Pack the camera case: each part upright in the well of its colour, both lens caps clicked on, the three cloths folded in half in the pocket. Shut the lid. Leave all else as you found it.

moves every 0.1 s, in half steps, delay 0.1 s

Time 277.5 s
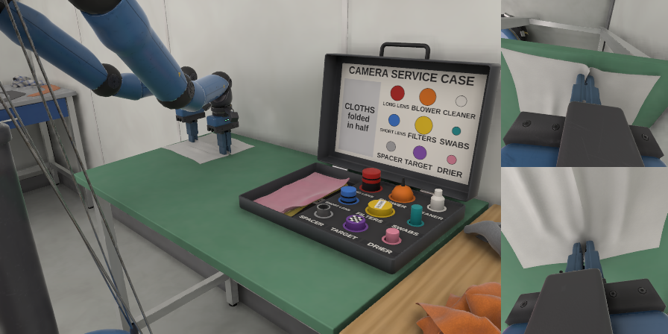C521 R473623607500600500577500564008e450552532 L441622646500600500577500563002e390553586

L500498500
R502500500 L500498500
R500498500 L498498500
hold
hold
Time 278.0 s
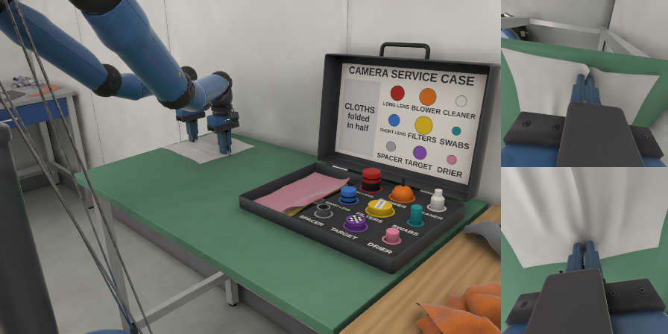C521 R473622607500600500577500564007e450552531 L441622646500600500577500563002e390553586

hold
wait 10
R500496498 L500494500
R500484498e500484498 L500482500e502480502
R500466500e500464500 L500466500e502462502
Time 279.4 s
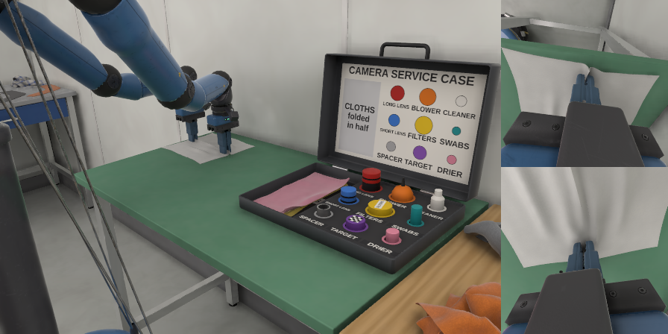C521 R473621607500600500577500564006e450551531 L441621646500600500577500564002e390551586

R500452500500500500495e500456500 L500452500e500456500
R500448498e500460498 L500448498e500460500
R500452498e500460498 L500452498e500460500
R500460500e500460500 L500460500e500458500
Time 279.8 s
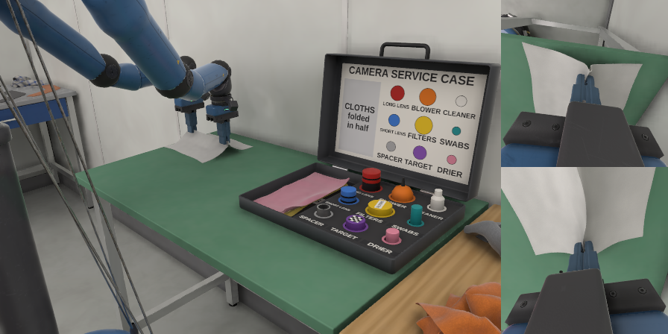C521 R473611607500600500577500564004e450542531 L441611646500600500577500564002e390542586

R500472500e500458502 L500472500e502458502
Re500474502 Le502472502
hold
hold
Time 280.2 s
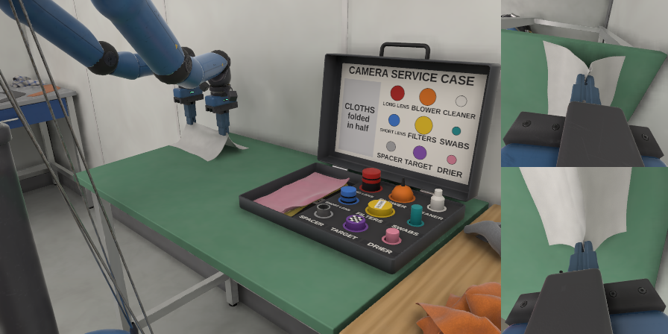C521 R473607607500600500577500564002e450536531 L441606646500600500577500564002e390536586

hold
hold
R500484500502500500500 L500486500502500500500
R498470500504502497500 L500472500504500497500
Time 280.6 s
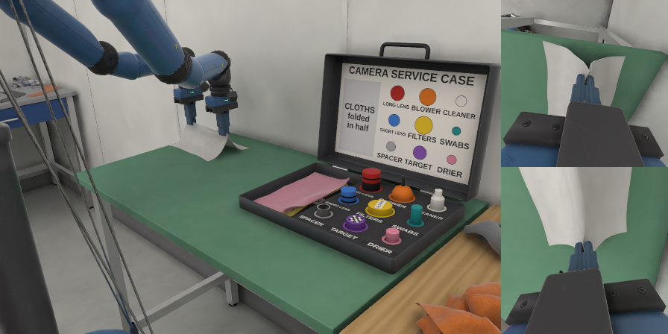C521 R473605607500600501577499564002e450537531 L442605646500600500577499563002e390537585

R498458498503502495500 L500460498505502495500
R497448496505500493500 L497450496505502493500
R495446493505502493500 L497446494505502493500
R489450486505504493500 L497448493505504493500
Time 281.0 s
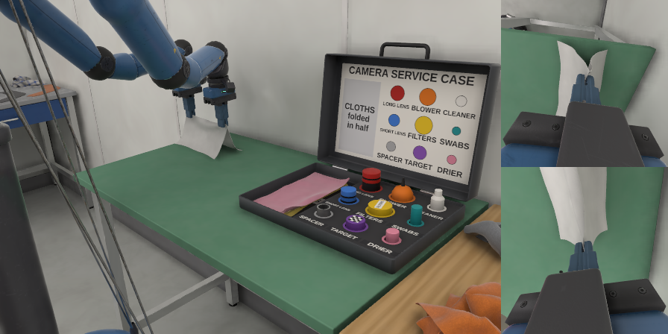C521 R473596607504600504578494563002e448541527 L441596646505600504578494563002e386541582

R482458479505508493500 L493458485505508493500
R476468470505512493500 L490468481505510493500
R469480463503514493500 L490480478505514495500
R464488460503514493500 L487486474503516495500
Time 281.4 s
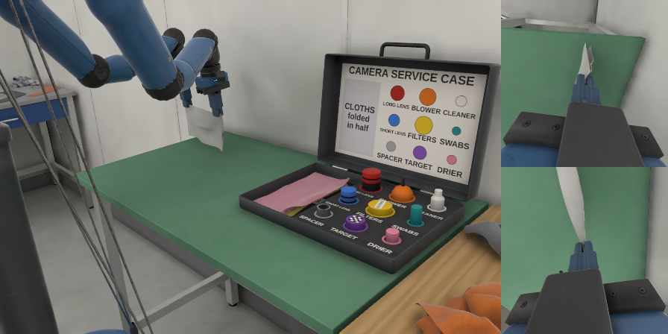C521 R468588602510599508582487556002e443547520 L440588643510599508581487557002e382546578

R464494458503514495500 L487492472501516496500
R464496458501516496500 L487496472501514496500
R464498458501516496500 L487498472503514495500
R464498460501516496500 L487498472503516495500
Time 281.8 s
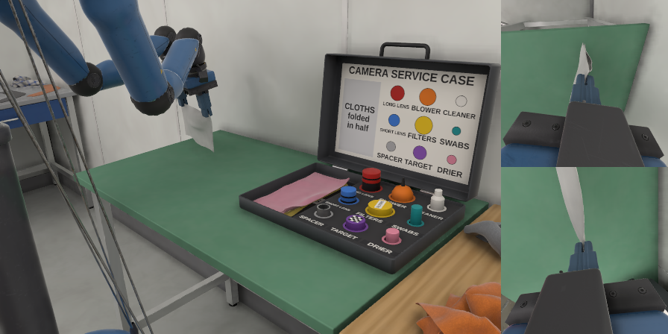C521 R460586593515599508587483546002e438553511 L437586636515599508587483547002e378551572

R464498460501516496500 L488498470501516496500
R462498458501516496500 L488498470501516494500
R462498460501516494500 L488498470503516493500
R464498462501514494500 L489498472501514496500
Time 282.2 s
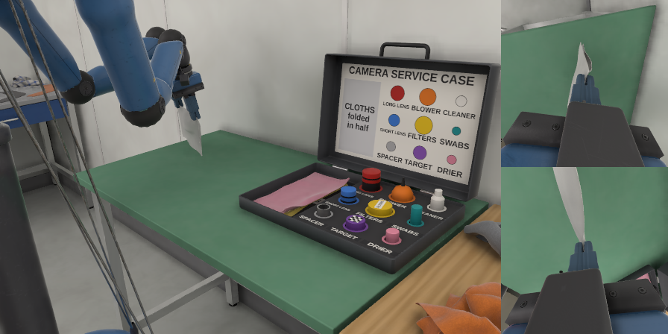C521 R452586584520598508591479535002e434557504 L434586630520598508591479536002e373555567

R472498469501512496500 L491498475501512496500
R479500477502508498500 L493498483502510498500
R490500490500504500500 L496498491
R497500496
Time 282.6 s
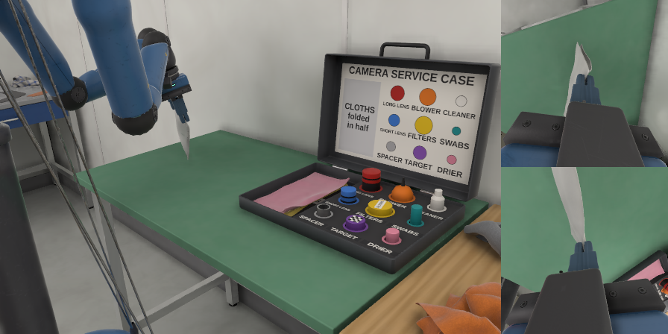C521 R447586577523597507593476528002e432559499 L432586625523597508593476528002e371557564

hold
hold
hold
hold
